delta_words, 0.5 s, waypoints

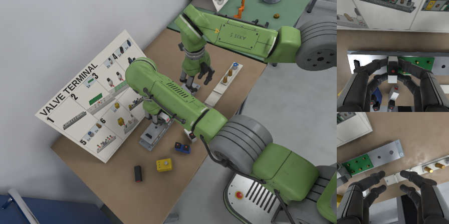R 3 583 437, 0 100 0, 84 0 55, 32, tips 18 -24 147, 18 24 146, -18 24 146, -18 -24 146. L -144 641 343, 1 100 0, 61 -1 80, 13, tips 18 14 145, 18 -15 145, -18 -15 145, -18 14 145. Base. Camera 699, -16 86 48, 98 18 0

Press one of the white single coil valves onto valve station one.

R right 1 up 1 tipaway 0 open 1t500499500i500500500m500500500r500500500 L up 2 near 1 tipaway 0 open 2t500502500i500499500m500499500r500501500 B500500500
